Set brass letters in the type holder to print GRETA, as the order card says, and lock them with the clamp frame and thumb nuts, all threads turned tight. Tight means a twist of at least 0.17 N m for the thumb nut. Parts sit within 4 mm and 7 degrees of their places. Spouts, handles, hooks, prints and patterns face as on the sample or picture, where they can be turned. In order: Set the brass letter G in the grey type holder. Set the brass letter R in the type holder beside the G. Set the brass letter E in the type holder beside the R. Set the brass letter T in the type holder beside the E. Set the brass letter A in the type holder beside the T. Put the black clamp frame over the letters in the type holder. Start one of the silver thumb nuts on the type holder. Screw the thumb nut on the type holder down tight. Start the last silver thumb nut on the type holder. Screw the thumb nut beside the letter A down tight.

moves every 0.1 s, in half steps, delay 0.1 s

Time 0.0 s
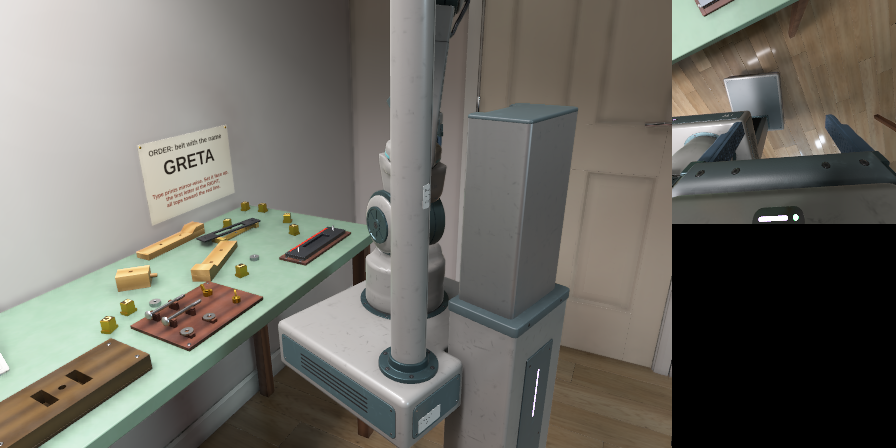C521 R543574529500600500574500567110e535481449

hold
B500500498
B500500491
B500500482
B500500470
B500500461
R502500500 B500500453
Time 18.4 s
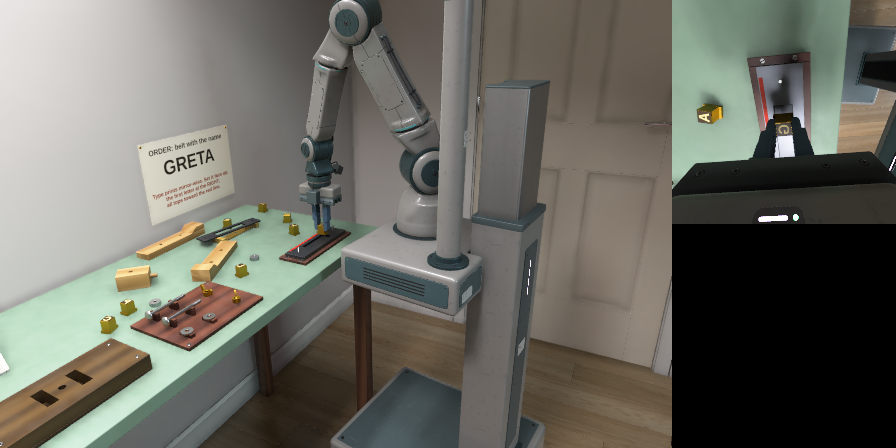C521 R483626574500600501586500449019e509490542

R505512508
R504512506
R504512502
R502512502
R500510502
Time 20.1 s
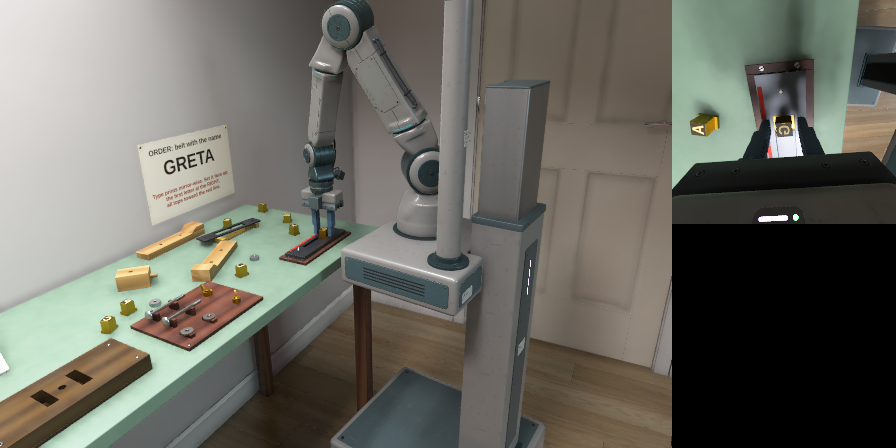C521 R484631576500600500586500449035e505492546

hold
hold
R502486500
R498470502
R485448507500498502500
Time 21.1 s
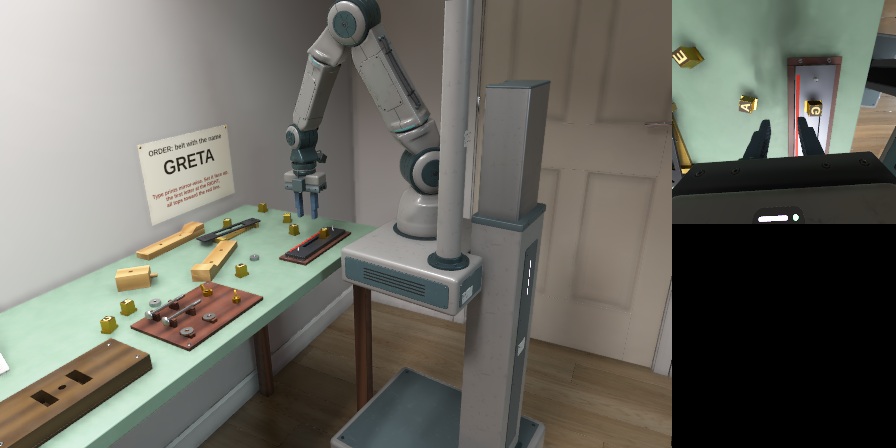C521 R470619582500600500590500455034e508490542

R397506546500484500500
R395506546500484500500e429548515
R395508546500484502500e433552517
R395508546500484502500
R397506548500484502500
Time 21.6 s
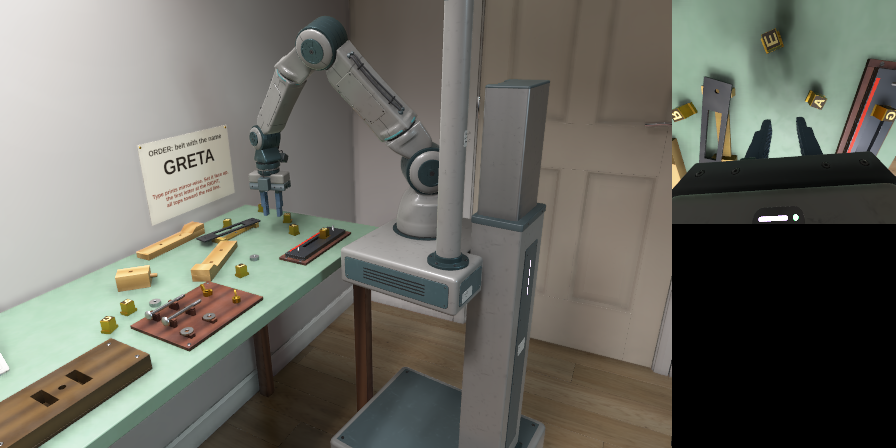C521 R443621593500600500595500469032e490502546

R397506548500484502500
R397506546500484502500
R399506546500484500500
R409506541502486500500
R423506536502488502500
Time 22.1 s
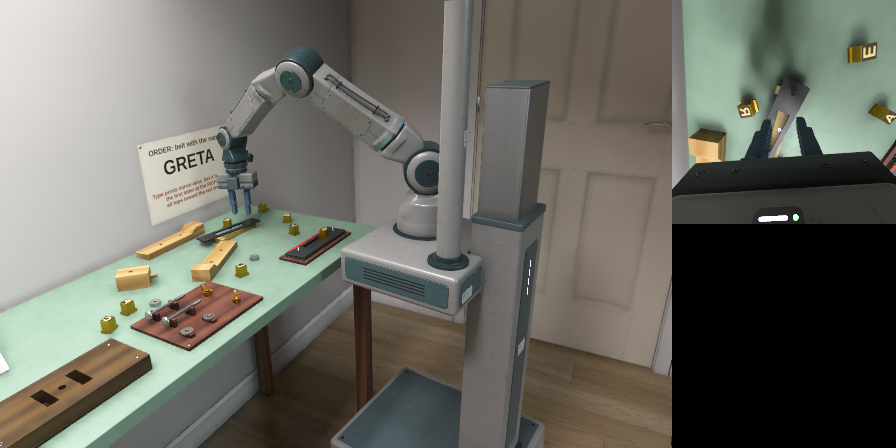C521 R418623605501600500598499482032e476518554

R444504524500490502500
R461502517
R479500510
R488498505500498502500
R496500502
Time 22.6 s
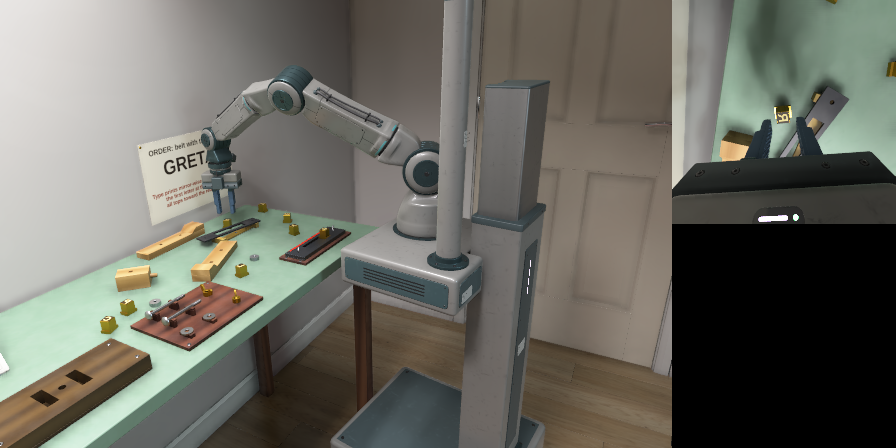C521 R407623610500600500599500488032e470528560

hold
R500500500
hold
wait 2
R500510500
R502520502
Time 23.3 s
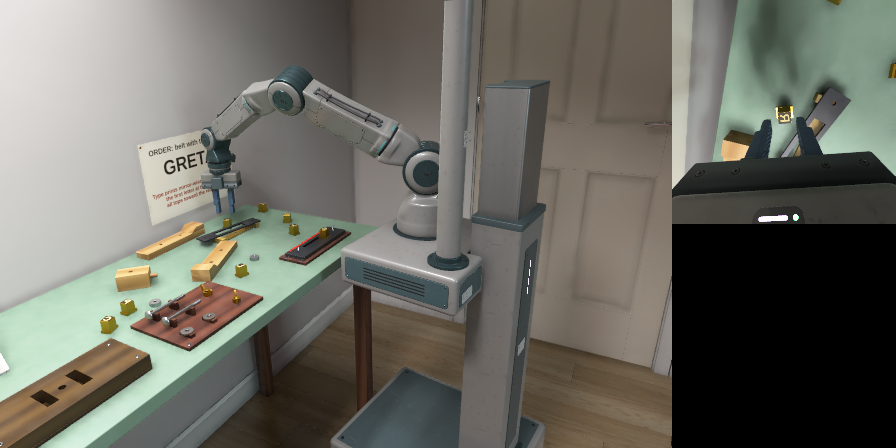C521 R406623610500600500599500488032e470529561

R502532502
R500536500
R500534500
R500526500
R502514502
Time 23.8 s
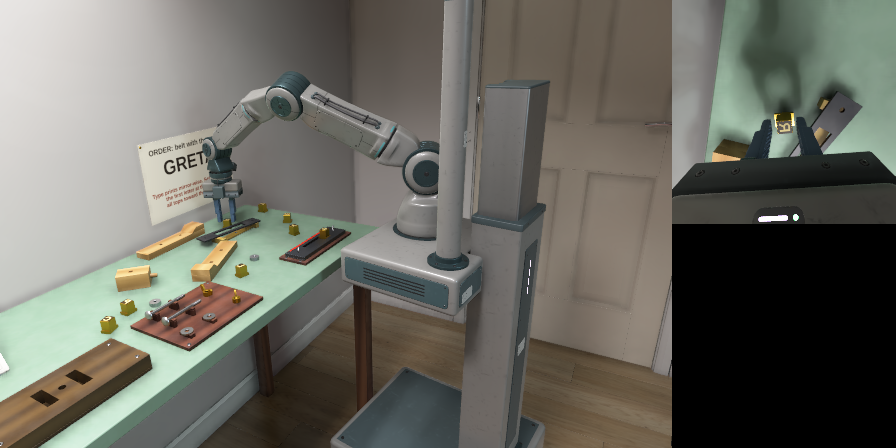C521 R406631610500600500599500488032e468532561

R502508500
R500504500
R500504500
hold
hold
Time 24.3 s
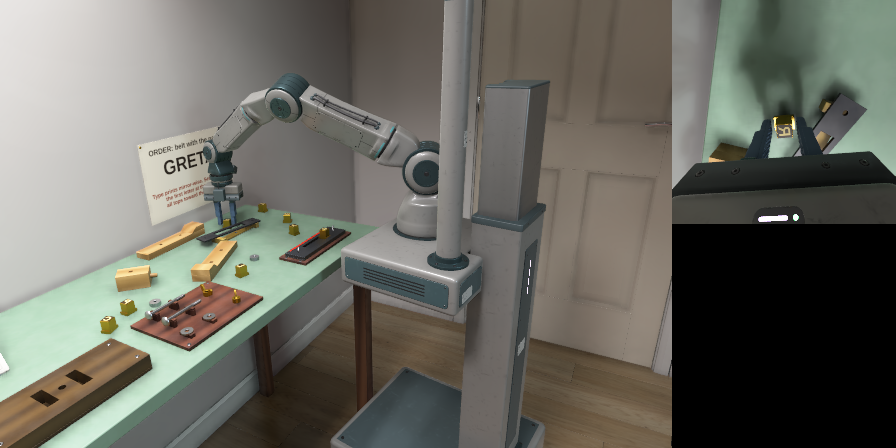C521 R407633610500600500599500488032e468533562

hold
R500498500500500500468
hold
hold
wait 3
R500486500
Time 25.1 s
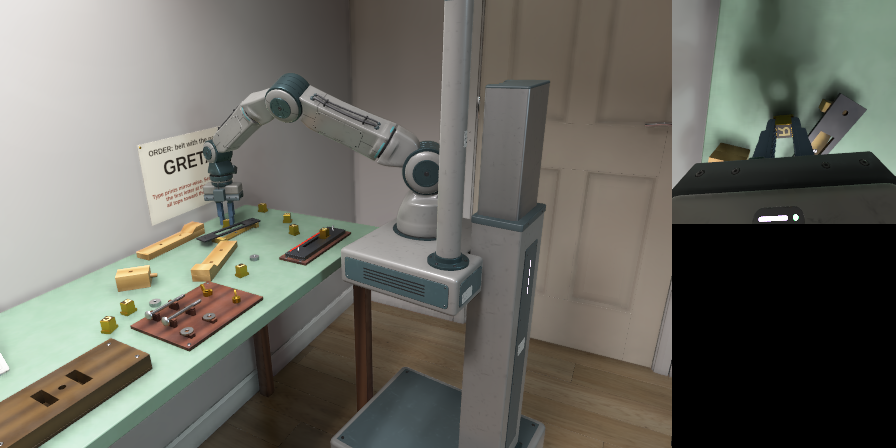C521 R407633610500600500599500488019e468533562

R502466500500498500500
R510436495500490500500
R521420488500478500500
R542438475500454500500
R561470463500434498500e544430477
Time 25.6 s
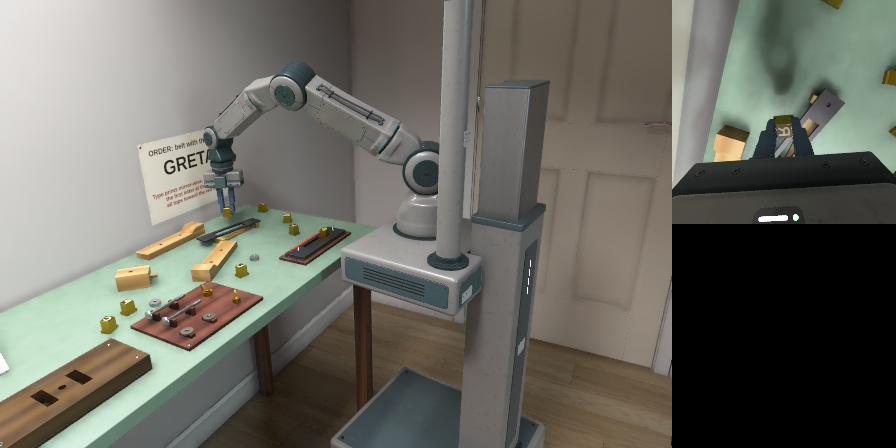C521 R409620609499600500600501499019e471526560

R573492458500424498500
R575498458500422498500
R575500460500422500500
R573500458498422498500
R573498458498422498500
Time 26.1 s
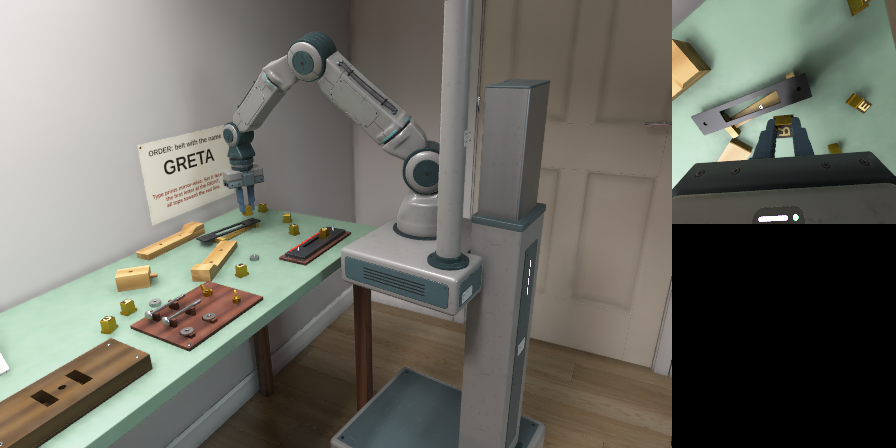C521 R429619597500600500576500566019e487507557

R573498458500422498500
R573498460500422500500
R573500458500422500500
R573500458498422498500
R575500458500422498500
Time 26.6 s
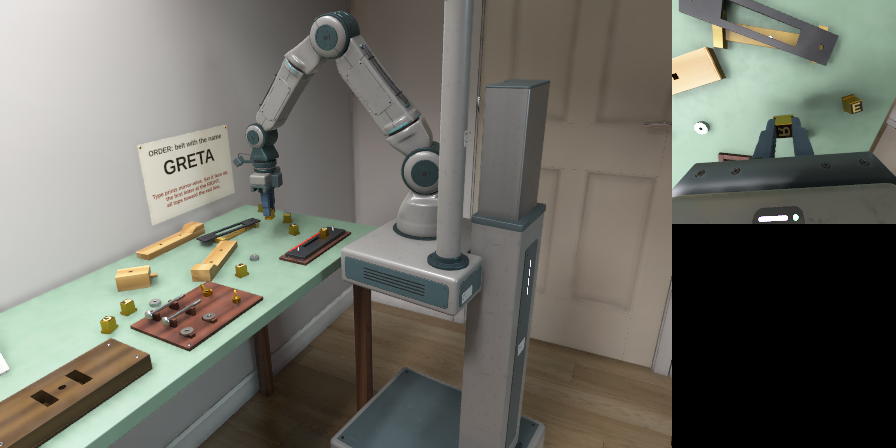C521 R445619588499600501524500597019e498498557

R573498458500422498500
R573498458500422500500
R573498458498422500500
R573500458498422498500
R573500458500422498500
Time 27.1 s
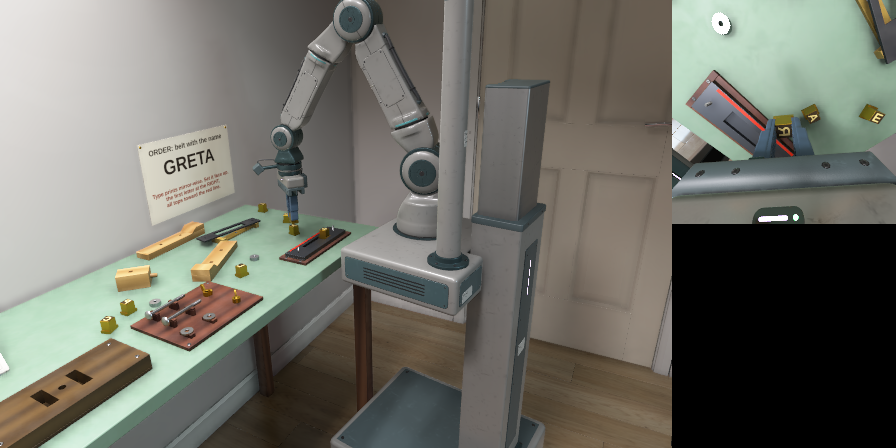C521 R464619578499600500457500591019e512490557

R571502460500424500500
R564516467500434500500
R552530476500448500500
R531540488498468498500
R514536497
